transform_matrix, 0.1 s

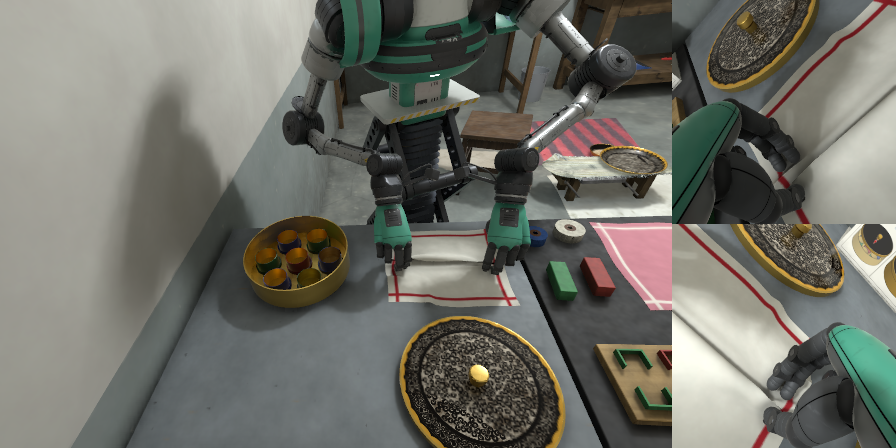R 354 -235 15, 1 -1 -100, 97 -25 1, 13, tips 15 29 124, 24 58 126, 6 57 125, -10 40 66, -21 39 60. L 436 -56 15, -1 -1 -100, -82 57 0, 18, tips 14 -28 125, 24 -61 126, 6 -61 126, -10 -41 66, -21 -39 60. Base. Camera 838 -465 586, -75 15 -64, 29 95 -12
right matrix: 0.249 0.969 0.007 0.354 0.969 -0.249 -0.011 -0.235 -0.008 0.010 -1.000 0.015; gripper: 0.013; thumb: 0.015 0.029 0.124; index: 0.024 0.058 0.126; middle: 0.006 0.057 0.125; ring: -0.010 0.040 0.066; little: -0.021 0.039 0.060
left matrix: -0.573 -0.819 -0.006 0.436 -0.819 0.573 -0.012 -0.056 0.013 -0.002 -1.000 0.015; gripper: 0.018; thumb: 0.014 -0.028 0.125; index: 0.024 -0.061 0.126; middle: 0.006 -0.061 0.126; ring: -0.010 -0.041 0.066; little: -0.021 -0.039 0.060
base: 0.000 0.000 0.000

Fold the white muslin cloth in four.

right matrix: 0.249 0.968 0.001 0.353 0.968 -0.249 -0.013 -0.235 -0.012 0.004 -1.000 0.012; gripper: 0.004; thumb: 0.015 0.034 0.124; index: 0.024 0.051 0.125; middle: 0.006 0.052 0.125
left matrix: -0.572 -0.820 -0.006 0.436 -0.820 0.572 -0.010 -0.055 0.011 0.000 -1.000 0.012; gripper: 0.008; thumb: 0.015 -0.034 0.125; index: 0.023 -0.055 0.126; middle: 0.006 -0.055 0.126; ring: -0.010 -0.041 0.067
